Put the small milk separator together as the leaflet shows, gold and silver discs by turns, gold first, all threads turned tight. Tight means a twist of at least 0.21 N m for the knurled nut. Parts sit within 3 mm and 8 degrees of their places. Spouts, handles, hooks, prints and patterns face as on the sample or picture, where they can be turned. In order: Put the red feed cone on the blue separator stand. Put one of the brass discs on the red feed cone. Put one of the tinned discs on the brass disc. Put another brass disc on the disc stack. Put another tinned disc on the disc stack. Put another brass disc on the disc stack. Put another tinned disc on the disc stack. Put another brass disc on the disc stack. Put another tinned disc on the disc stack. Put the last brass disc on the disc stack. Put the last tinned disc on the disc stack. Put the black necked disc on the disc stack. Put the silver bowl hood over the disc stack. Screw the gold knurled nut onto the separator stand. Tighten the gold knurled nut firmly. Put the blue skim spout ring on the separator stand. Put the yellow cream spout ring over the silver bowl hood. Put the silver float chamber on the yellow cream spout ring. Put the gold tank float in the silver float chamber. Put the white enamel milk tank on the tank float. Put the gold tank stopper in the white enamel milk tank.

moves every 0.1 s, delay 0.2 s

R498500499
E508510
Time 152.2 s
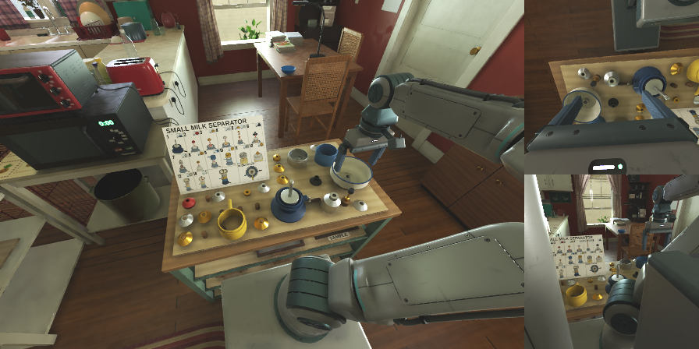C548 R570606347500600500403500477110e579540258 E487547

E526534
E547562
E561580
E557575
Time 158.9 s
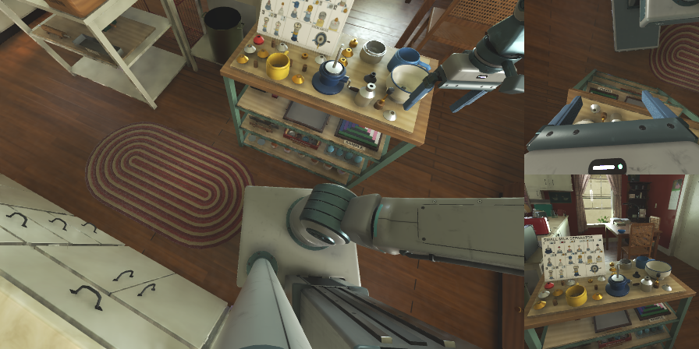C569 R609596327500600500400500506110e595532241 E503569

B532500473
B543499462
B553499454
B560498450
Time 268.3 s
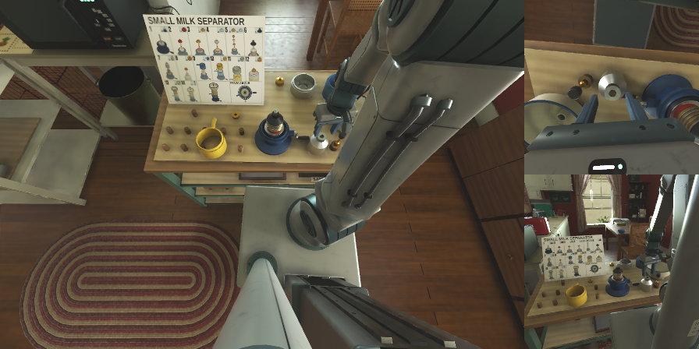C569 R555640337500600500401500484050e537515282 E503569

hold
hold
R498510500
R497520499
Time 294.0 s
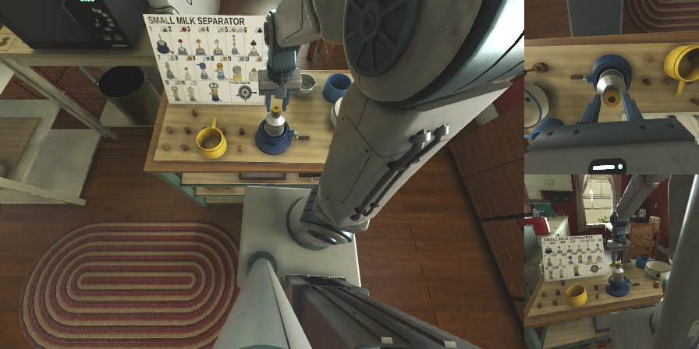C569 R512621347500600500404500473039e528514275 E503569

R501500500500438500500
R500500500500437500500
R499500500500437500500
R500500500500438500500
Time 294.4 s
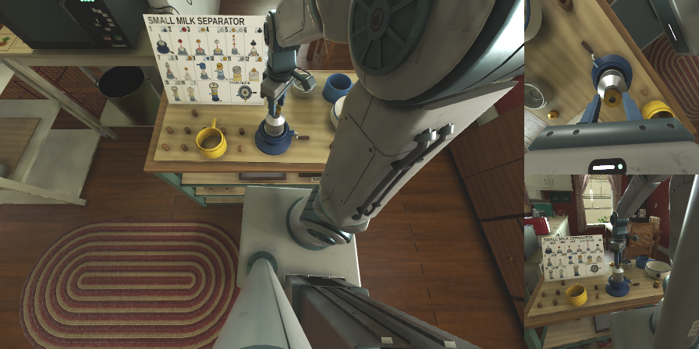C569 R512621347500600500461500408039e529514275 E503569

R500500500500438500500
R500500500499437500500
R500500500499437500500
R501500500500438500500
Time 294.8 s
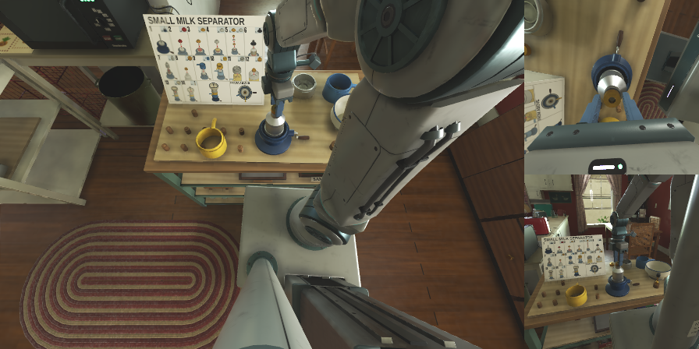C569 R512621347500600500557500418039e530514276 E503569

R500499500500441501500
R500499500500460501500
R500500500500486500489
R500500500500519500500
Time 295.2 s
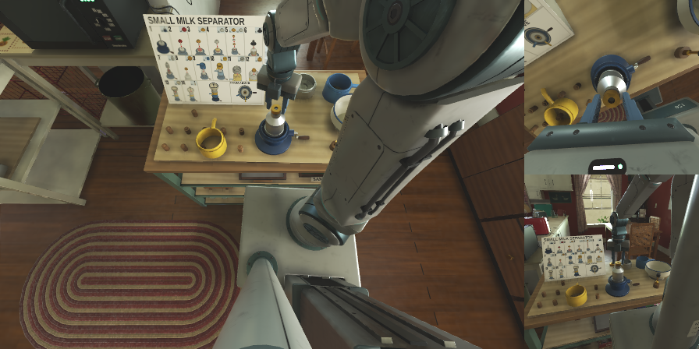C569 R512621347500600500598500482039e531514276 E503569

R500500500500546500497e495500499
R500500500500560500500
R500500500500562499500
R500500500500563500508
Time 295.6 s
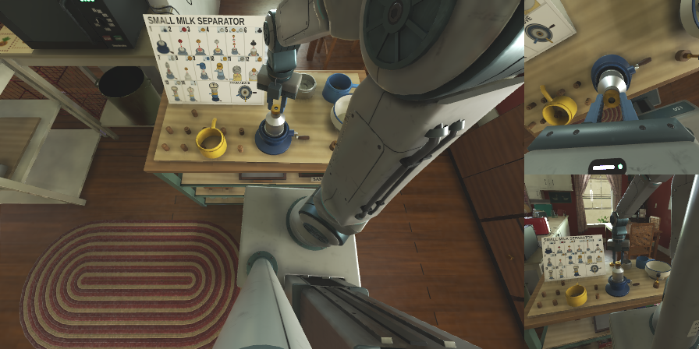C569 R512621347500600500583500445029e530514276 E503569

R500500500500563500500
R500500500500562499500
R499500501500562499500
R499500501500563500500
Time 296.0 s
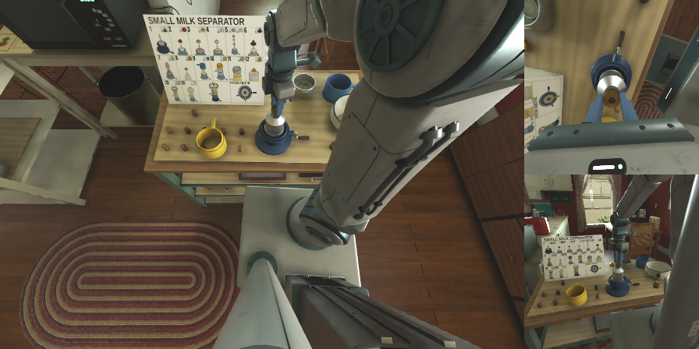C569 R512621347500600500509500400029e530514275 E503569

R499500501501563500500e495501498
R500500501501563500500
R500500502501562500500
R500500502501562500500
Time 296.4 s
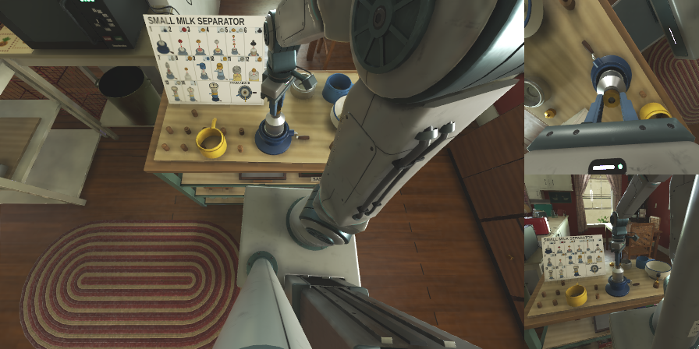C569 R512621347500600500428500431029e528514275 E503569

R500500502500563499500
R500500502500563499500e491501499
R501500502501563499500
R501500502501562499500
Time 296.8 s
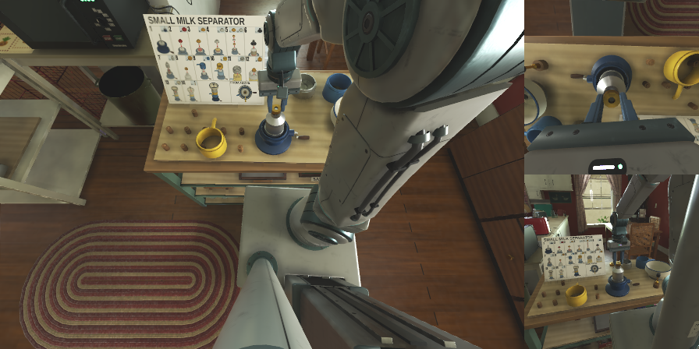C569 R512621347500600499401500514029e526514275 E503569

R501500502501563500500e490501498
R501500502501563499500
R501500501500563499500
R502500501500562499500
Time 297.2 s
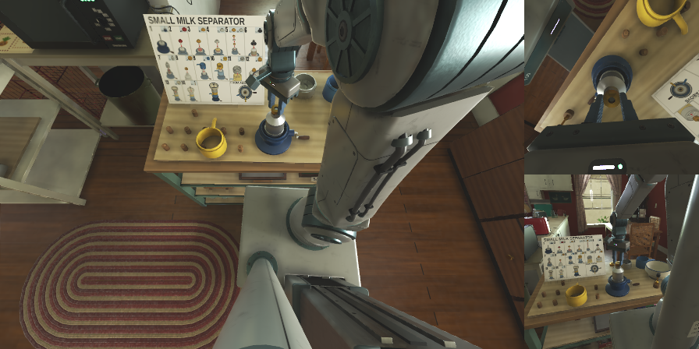C569 R511621347500600500459500591029e522515274 E503569

R502500501500562499500e478505495
R502500501500563499500
R502500500500563499500
R502500500500563499500
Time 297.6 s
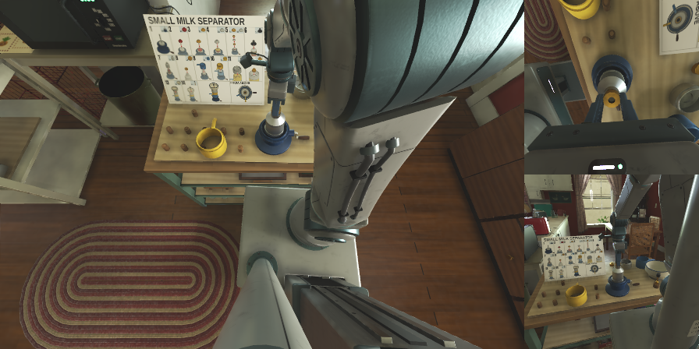C569 R511621347499600499535501594029e514517272 E503569

R501500500500563499500
R501500500500563498500
R501500500500560498500
R501500500500540499500
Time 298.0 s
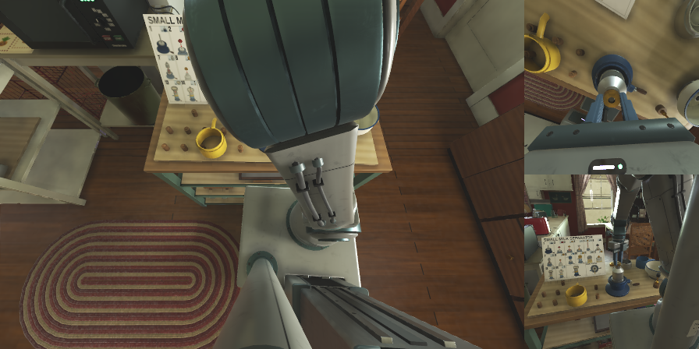C569 R511621347499600500595501530029e498523270 E503569

hold
hold
hold
R500500500500500500510
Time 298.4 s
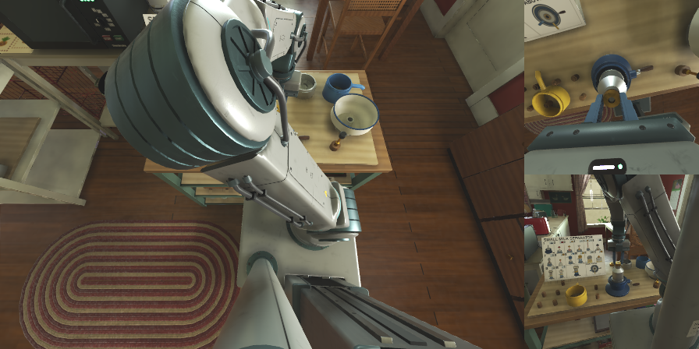C569 R512621347500600500599500484029e489527270 E503569

hold
hold
hold
R501500499500489500500e497501499
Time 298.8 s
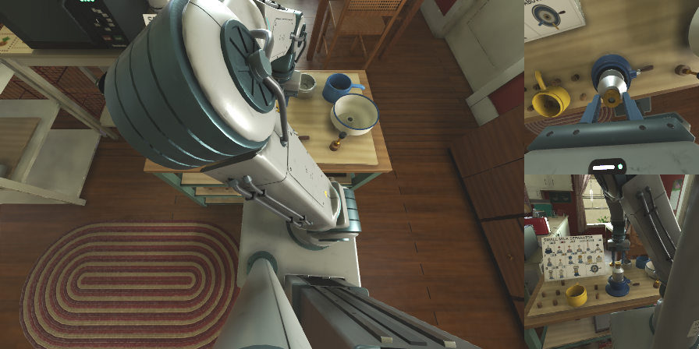C569 R512621347500600500599500484039e489528270 E503569

R501500499500465500500e509494499
R500500500500446500500
R501500501500439500500
R501500500500438500500
